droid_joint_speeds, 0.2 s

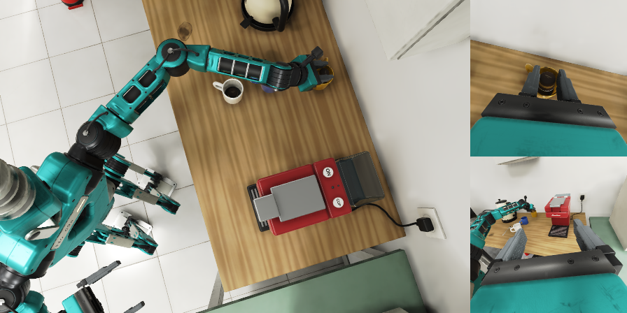R joints 67 25 -17 140 -109 79 29, 332 -24 323, 47 88 -11, 89 -46 5, 94. L joints 105 80 -105 66 -125 49 48, 510 740 90, 53 61 -59, 75 -66 -1, 35. Torso joints 124. Camera 461 246 1127, -7 12 -99, 88 47 0

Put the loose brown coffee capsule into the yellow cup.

[0.00, 0.00, 0.00, 0.00, 0.00, 0.00, 0.00, 0.00, -0.05, -0.01, -0.02, -0.02, 0.00, -0.05, 0.04, 1.00, 0.000]
